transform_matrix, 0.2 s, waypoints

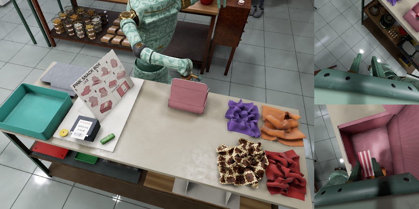R 709 -165 874, 19 15 -97, 63 -78 1, 30. L 373 371 1124, 46 -12 -88, -26 -97 0, 30. Base. Camera 1364 -856 1927, -51 35 -78, 57 82 0
right matrix: 0.752 0.630 0.194 0.709 0.613 -0.776 0.148 -0.165 0.244 0.008 -0.970 0.874; gripper: 0.030
left matrix: 0.851 -0.257 0.459 0.373 -0.226 -0.966 -0.123 0.371 0.475 0.001 -0.880 1.124; gripper: 0.030
base: 0.000 0.000 0.000

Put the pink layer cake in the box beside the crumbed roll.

right matrix: 0.752 0.629 0.196 0.709 0.611 -0.777 0.148 -0.165 0.246 0.009 -0.969 0.845; gripper: 0.029
left matrix: 0.850 -0.257 0.459 0.372 -0.226 -0.966 -0.123 0.370 0.475 0.001 -0.880 1.124
